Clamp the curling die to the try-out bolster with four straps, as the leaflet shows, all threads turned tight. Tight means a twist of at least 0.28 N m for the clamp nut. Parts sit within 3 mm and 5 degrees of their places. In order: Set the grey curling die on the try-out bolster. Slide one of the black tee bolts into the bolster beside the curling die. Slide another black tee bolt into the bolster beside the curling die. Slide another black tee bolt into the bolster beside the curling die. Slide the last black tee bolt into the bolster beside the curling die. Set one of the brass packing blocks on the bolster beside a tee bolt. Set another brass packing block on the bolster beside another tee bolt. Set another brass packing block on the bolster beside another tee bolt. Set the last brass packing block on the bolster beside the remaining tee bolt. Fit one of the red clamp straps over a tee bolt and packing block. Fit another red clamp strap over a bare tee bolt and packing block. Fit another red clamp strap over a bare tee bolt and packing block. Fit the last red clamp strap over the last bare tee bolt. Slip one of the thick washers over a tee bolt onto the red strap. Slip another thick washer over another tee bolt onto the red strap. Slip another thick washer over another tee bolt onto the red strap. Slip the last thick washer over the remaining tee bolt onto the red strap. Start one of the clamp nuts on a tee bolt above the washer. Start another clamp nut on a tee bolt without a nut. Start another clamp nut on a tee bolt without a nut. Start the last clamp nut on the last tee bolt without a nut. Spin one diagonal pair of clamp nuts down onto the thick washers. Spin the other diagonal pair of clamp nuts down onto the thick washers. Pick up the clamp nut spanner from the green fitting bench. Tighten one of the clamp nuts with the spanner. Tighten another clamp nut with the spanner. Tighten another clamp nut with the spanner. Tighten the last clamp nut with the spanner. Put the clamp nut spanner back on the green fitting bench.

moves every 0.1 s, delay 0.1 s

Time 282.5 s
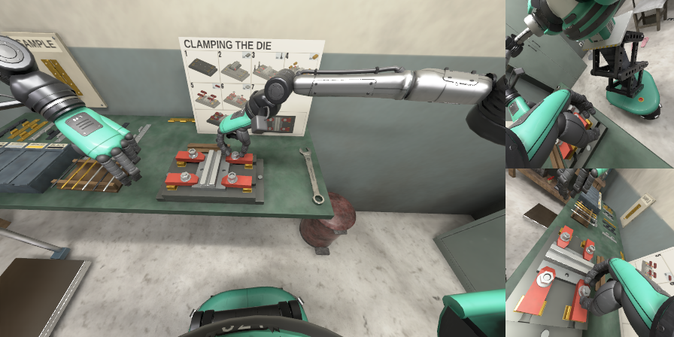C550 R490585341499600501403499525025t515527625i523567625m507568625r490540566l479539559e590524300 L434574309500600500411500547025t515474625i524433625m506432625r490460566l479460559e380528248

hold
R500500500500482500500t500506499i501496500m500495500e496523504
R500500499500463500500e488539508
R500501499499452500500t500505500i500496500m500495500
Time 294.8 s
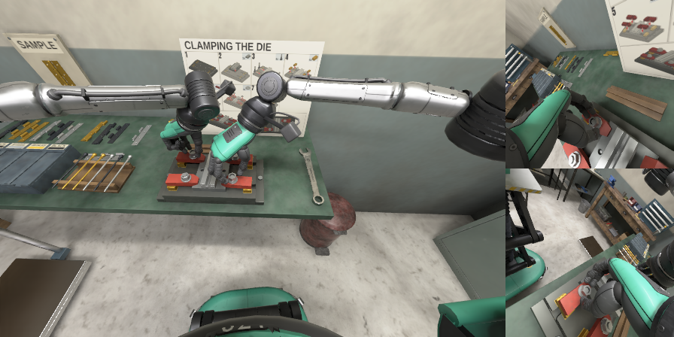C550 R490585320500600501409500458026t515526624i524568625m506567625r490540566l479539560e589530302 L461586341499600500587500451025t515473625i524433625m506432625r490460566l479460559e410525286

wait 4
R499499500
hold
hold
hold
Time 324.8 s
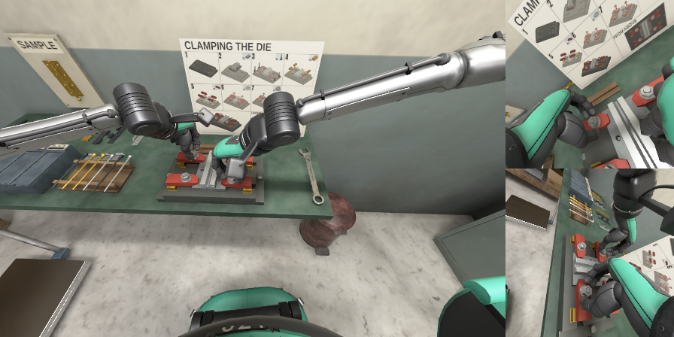C550 R490586319501600501411500545026t514526624i524567626m506568625r490540565l479539559e590508296 L461586341501600500511500401025t515473624i524433626m506433626r490460562l478461556e390538268

R500499501500492501500 Lr500500502
Lr500500502l500500502
Lr500500502
L500500500500499500500
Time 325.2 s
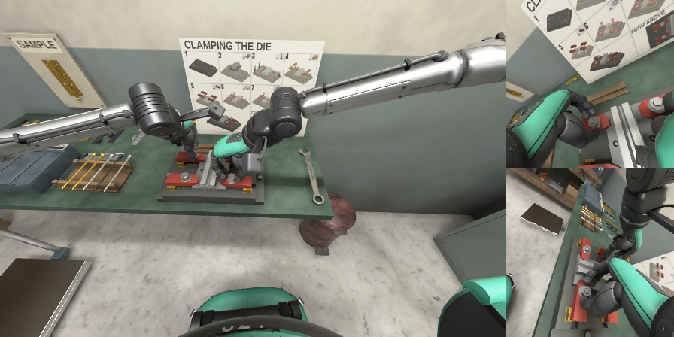C550 R490586319499600501406499534026t514526624i524567626m506568625r490540566l479540559e591508296 L461586341500600500524500403025t515473624i524433626m506433626r490460564l478461558e393539272

Lr500500501l501500501
R500500500500493500500t501504501i500494500m500496501 L500500500499492500500t500495500i500506500m500506500
R500500500500480500500e507525506 L500500500499479500500
R500500500500470500500m500495500e509545508 L501500500500469500500t500495500
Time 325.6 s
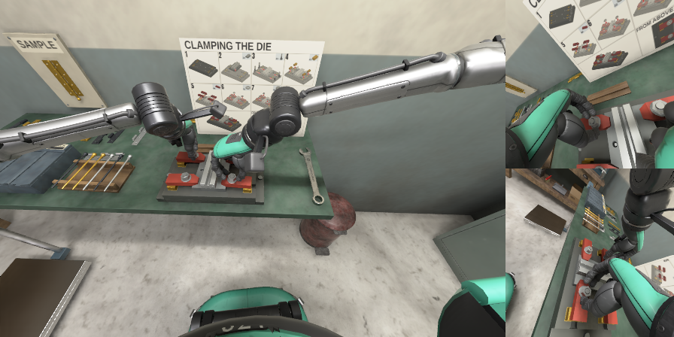C550 R490586319499600501404499527023t515527624i524565626m506566626r490540566l479540559e592509296 L461586341500600500533500406020t515471624i524436626m506435626r490460566l479461559e394539273

R501501501500463500500t500503499i500497499m500498499e503556510 L501500500500462501500t500497499i499503499m500501499
R501501502500455500500t501513496i499494498m500494497r500500498l500500499e490553512 L501500500499454501500t501491497i499505498m500504497r500500498l500500498e534498528
R500500500500464500500t502523492i498488496m500490496r500500497l500500497 L501500500500465500500t502484495i498508497m499508496r500500497e527484522
R500500499500500500500t502526490i498486495m500488495l501500497 L500499500500501500500t503483494i498509497m499508497l501500497e499480501
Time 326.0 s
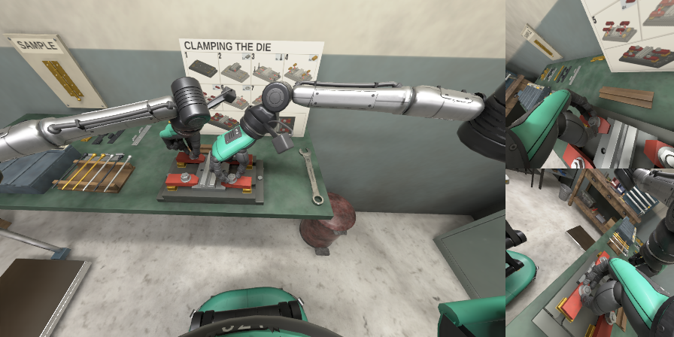C550 R490586320499600500404499472013t516532624i524561625m506561624r490540565l478540559e592529300 L461587341500600500579500439013t514467624i524439625m506438624r490460565l479461558e404540282

R500499499501533500500t502526490i497484494r500500497 L499498499500533500500t504479492i498512496m499509497r500500497e476486482
R500499499501544500500t502517494i498489496m499494498r500500497l501501498 L499499498500545500500t504482493i498511496m500507497r500500497l501499497
R500499499501543500500t503516495l500500498 L499499499500545500500t502485495i498510496m500505498
R500500499500542500500t505515495i498492497m499495498r500500497l500500498e503491497 L500499500500545500500t502484495i498511496m500505498r500500497l500500498
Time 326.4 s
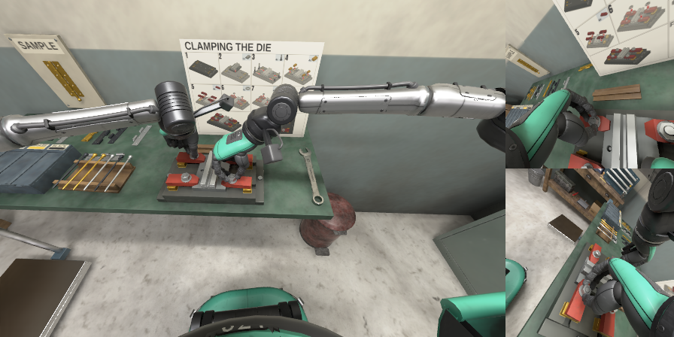C550 R490586320500600501401500513011t513533624i524560625m506559624r490540561l479540556e595526299 L461587341500600500547500412011t515466623i524438625m506440624r491460561l480460555e399534279

R500500499500543500500t505512496i498493498m500496498l500500498e497504502 L500499500501548500500t501485495l500500498
R500500499500544500500t504508497i498495498m500498499r500501497l500501498 L500499500501550499500t501486495m500504498r500499497l500500498
R499500499500543500500t503507498l500501498 L499499500500550499500t501487496i498510497
R499499500500543500500t503508498i499492498l500501498e475495512 L499499500500549499500m501503499r499499498l500499499
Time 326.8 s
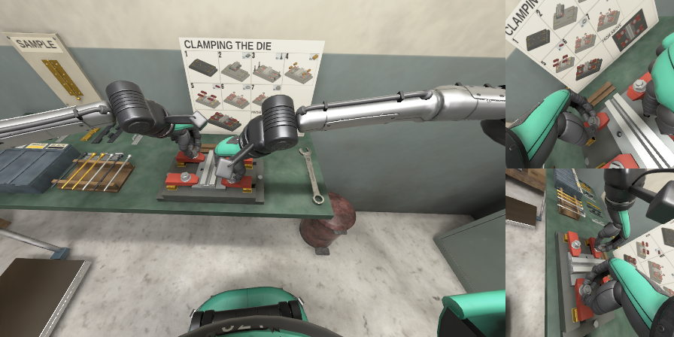C550 R490586319500600500426500568012t514533623i524561625m506559624r490540558l479541553e594524298 L461586341499600499480499402011t515466623i524439625m505440624r491460558l479460553e388534266

R500499500501543499500t503513496i499490497m500496498r499501499 L499499500501548499500t502488496r499499499l500499499
R500500500501544499500t504517495i498489497m500495498l500501499 L500499500501547499500i498509497
R499500499500546499500t504516495r499501499e456500515 L500499501500547499500t501488496r500499499l500499499
R499499499500549499500r500501499e450494512 L500499501500549500500t501489496r500499499
